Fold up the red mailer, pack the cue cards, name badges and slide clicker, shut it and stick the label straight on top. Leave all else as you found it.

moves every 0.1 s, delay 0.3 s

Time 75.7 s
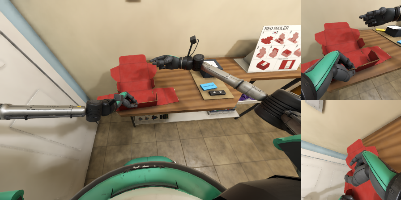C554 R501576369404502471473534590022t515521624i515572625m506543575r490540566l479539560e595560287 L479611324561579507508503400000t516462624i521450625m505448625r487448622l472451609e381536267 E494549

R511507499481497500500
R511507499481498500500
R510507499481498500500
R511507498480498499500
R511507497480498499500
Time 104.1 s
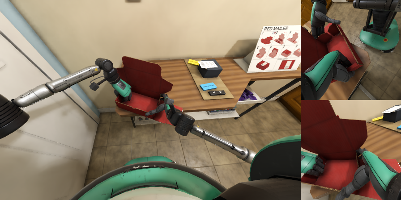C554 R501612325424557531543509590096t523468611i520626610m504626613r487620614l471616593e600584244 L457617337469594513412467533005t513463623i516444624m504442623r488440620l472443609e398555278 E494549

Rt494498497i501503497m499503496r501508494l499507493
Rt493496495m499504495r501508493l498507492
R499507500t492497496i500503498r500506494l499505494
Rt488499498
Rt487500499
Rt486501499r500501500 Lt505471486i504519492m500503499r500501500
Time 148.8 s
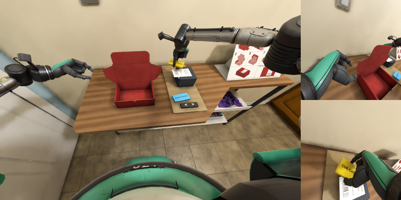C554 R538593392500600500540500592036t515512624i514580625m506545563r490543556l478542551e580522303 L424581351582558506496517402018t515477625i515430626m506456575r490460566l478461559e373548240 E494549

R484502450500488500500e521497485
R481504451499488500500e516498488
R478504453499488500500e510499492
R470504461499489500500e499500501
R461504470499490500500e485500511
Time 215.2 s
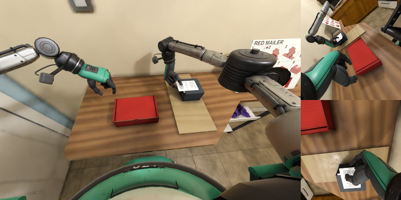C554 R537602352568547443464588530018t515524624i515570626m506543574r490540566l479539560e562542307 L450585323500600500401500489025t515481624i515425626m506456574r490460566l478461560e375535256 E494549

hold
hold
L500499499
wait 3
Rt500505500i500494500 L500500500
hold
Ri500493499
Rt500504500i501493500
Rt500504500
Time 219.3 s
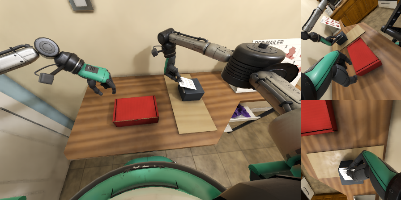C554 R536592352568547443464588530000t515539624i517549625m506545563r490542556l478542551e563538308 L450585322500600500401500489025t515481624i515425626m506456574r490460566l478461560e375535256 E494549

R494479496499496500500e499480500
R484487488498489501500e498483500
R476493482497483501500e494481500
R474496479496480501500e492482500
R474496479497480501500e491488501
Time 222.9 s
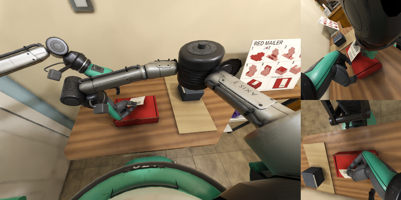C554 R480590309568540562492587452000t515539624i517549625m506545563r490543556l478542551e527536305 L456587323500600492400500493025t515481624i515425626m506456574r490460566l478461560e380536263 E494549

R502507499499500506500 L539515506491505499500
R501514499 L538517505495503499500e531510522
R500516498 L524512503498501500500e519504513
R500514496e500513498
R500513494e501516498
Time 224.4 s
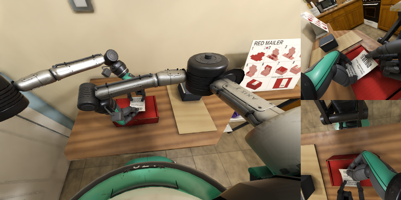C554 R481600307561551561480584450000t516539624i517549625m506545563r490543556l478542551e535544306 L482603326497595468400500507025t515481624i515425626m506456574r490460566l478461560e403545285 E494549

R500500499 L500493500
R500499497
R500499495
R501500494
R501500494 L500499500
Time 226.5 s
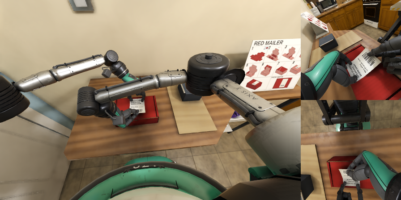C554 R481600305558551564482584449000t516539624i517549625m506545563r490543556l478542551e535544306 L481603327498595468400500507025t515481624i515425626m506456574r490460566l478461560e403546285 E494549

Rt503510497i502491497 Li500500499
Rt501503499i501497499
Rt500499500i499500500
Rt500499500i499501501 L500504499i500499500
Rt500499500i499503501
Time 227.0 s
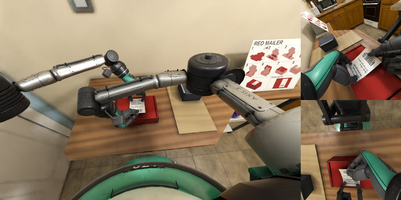C554 R481600305558551564482584449000t516539624i517549625m506545563r490543556l478542551e535544306 L482603327497595468400499507025t515481625i515425625m506456574r490460566l478461560e403546286 E494549

Rt500498499 Lt499501500
Rt500494500i498511501m500499502r500499501l500499501
Rt500489500i499515498m500499505r500499502l500500503
Rt500491501i499518497m500498507r500498506l500499504 Lt498501500
Rt500496500i499520495m500499507r500499504l501497504
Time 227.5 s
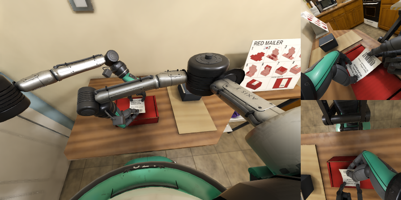C554 R481600305558551564482584449000t516536624i517551626m506545563r490543556l478542551e535544306 L482603327497595468400499507026t516481625i515425625m506456574r490460566l478461560e403546286 E494549

Ri498515498m500501504r500499507l501498505
Rt500501500i499500502m500500504r500499505
Ri499496503m500500503r500499503
Ri500493502r500500502l500500502
hold
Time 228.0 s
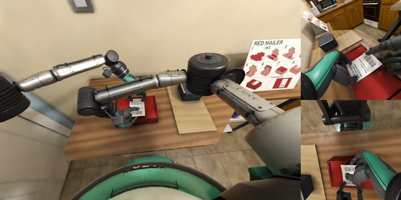C554 R482600305558550564482584450015t515527624i515571622m506543571r490541561l478540556e535544306 L482604327497595468400499507026t516482624i515425625m506456574r490460566l478461560e403546286 E494549

hold
Ri500498500l501500500 Lt497500500
hold
hold
R500499498
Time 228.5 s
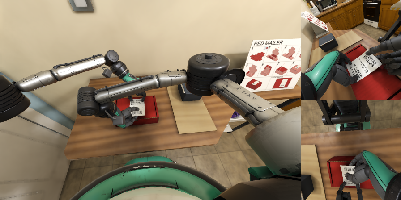C554 R481600305558551564482584449012t515528624i515567625m506543574r490540566l478539560e535544306 L482604327497595468400499506026t516482624i515425625m506456574r490460566l478461560e403546286 E494549

R500499495
R500499494
R501499494
R501498491 Lt497500500
R501497488
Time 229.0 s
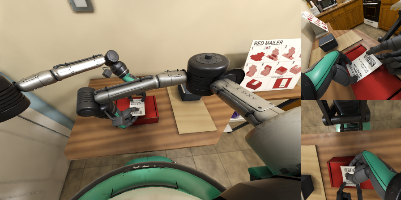C554 R482600304558550564482584450012t515528624i515566625m506543574r490540566l479539559e535544306 L482604327497595468400499506026t516482624i515425625m506456574r490460566l478461560e403546286 E494549

R501497486
R505495487
R519487489e513481507
R536478492e527459512
R546474496500500500500e535448510 Lt496500500
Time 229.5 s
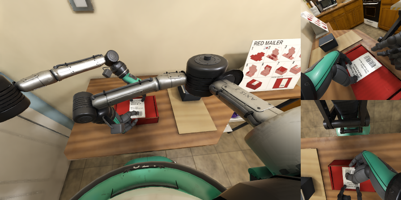C554 R482598299558551564482584450012t515528624i515566625m506543574r490540566l479539559e534544306 L482604327497595468400499506026t515482624i515425625m506456574r490460566l478461560e403546286 E494549

R549476500e541448505
R550480506e545452499
R551484512e550463494
R552486515e558474490
R549487514
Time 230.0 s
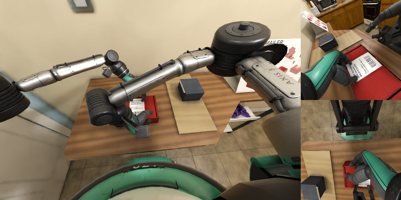C554 R497590295557550565482585450012t515528624i515566625m506543574r490540566l479539559e548526309 L482603327497595468400499506026t515482624i515425625m506456574r490460566l478461560e403546286 E494549

R531491509
hold
hold
hold
hold
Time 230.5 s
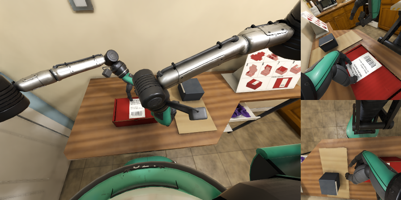C554 R523582300557551564482584449012t515528624i515566625m506543574r490540566l479539559e573514304 L481603327497595468400499506027t515482624i515425625m506456574r490460566l478461560e403546286 E494549

L500497500
L500491498
L501490491503498499500t499500500
L501494481506495500500t503500500e478491486
L501496475508494500500
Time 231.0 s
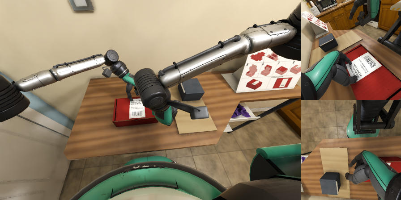C554 R523581300558550564482584449012t515528624i515566625m506543574r490540566l479539559e574514304 L482603326497595468400499506026t513481624i515425625m506456574r490460566l478461560e403546286 E494549

L502497476508495500500
L502504485505497499500
L501510495
L500512500
L500510501
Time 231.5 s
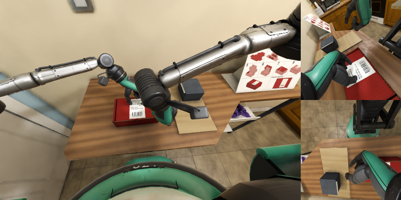C554 R523582301558550564482584449012t515528624i515566625m506543574r490540566l479539559e574514304 L482600318499597477400499499026t515481624i515425625m506456575r490460566l478461560e394542279 E494549

hold
hold
L500497499
L500491498500499500500
L501489490503497500500
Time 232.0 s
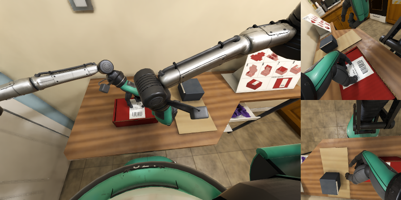C554 R523582301558550564482584449012t515528624i515566625m506543574r490540566l479539559e574514304 L483604317500598479400500498026t515481624i515425625m506456575r490460566l478461560e393544278 E494549

L502492481506495501500
L503495475508495501500e484490486
L503497476507495500500e485490486
L502504485504496500500
L501512495
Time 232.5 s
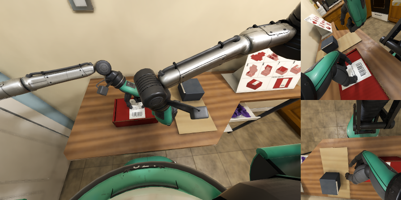C554 R523582300558551564482584449012t515528624i515566625m506543574r490540566l479539559e574514304 L483601313500599483400499494026t515481624i515425625m506456575r490460566l478461560e390542275 E494549

L500514500500500500500
L500510501
hold
L499503499
hold
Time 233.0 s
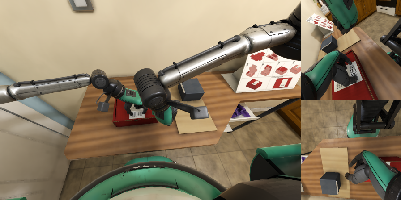C554 R523582300558551564482584449012t515528624i515566625m506543574r490540566l479539559e574514304 L484604307501599490401499489026t515481624i515425625m506456575r490460566l478461560e386541271 E494549

hold
Rt500497500i500503500 L500492500t500504500i500496500
Rt500492500i500508500 L498481501t500511500i500490500
Rt500486500i500514500 L486469506498502499500t500516500i500485500
Rt500486500i500514500 L472465509496503499500
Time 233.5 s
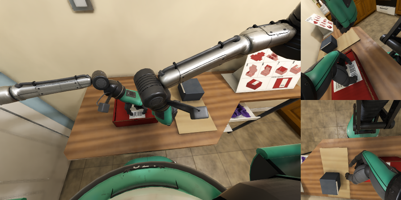C554 R523582300558550564482584449012t515528624i515566625m506543574r490540566l479539559e574514304 L484604307500600490401499489026t515481624i515425625m506456575r490460566l478461560e386541272 E494549

L461466510495504499500t500507500i500494500
L455472509495504500500t500502500
R500500500 L452479506495503500500e486490480
L450483504496503500500e487491479
L449485503497503500500e489493480
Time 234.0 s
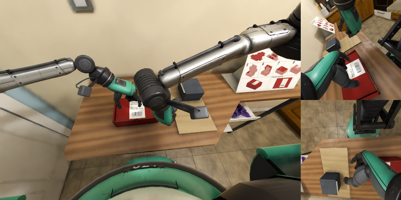C554 R523582300558550564482584449035t515513625i515581625m506543574r490540566l479539559e574514304 L474590310501599486400500492049t515497624i515409625m506456575r490460566l478461560e382537267 E494549

L452487503497502500500e491495482
L469492502
L488497500
L499500500499501501500
hold
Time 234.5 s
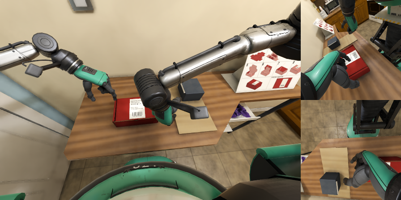C554 R523582301558550564482584449037t515511624i515582625m506543574r490540566l479539559e574514304 L448581312501598480400500497050t515498624i515409625m506456575r490460566l478461560e375533256 E494549

hold
hold
hold
hold
hold
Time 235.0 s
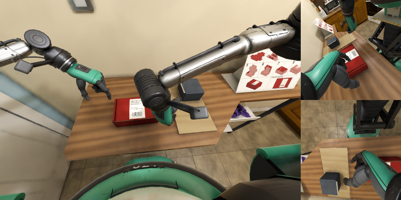C554 R523582300558551564482584449037t515511624i515582625m506543574r490540566l479539559e574514304 L445581312500598479400500498050t515498624i515409625m506456575r490460566l478461560e375533255 E494549

hold
hold
hold
hold
hold
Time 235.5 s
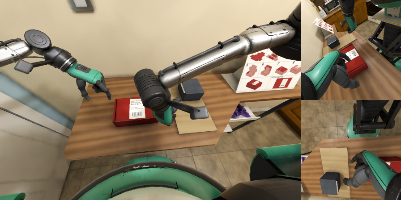C554 R523582301558550564482584449037t515511624i515582625m506543574r490540566l479539559e574514304 L445581313500598479400500498050t515498624i515409625m506456575r490460566l478461560e375533256 E494549

hold
hold
hold
hold
hold
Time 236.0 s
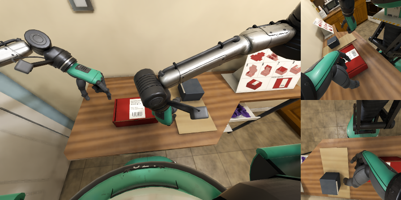C554 R523582301558550564482584449037t515511624i515582625m506543574r490540566l479539559e574514304 L445581313500598479400500498050t515498624i515409625m506456575r490460566l478461560e375533256 E494549

done
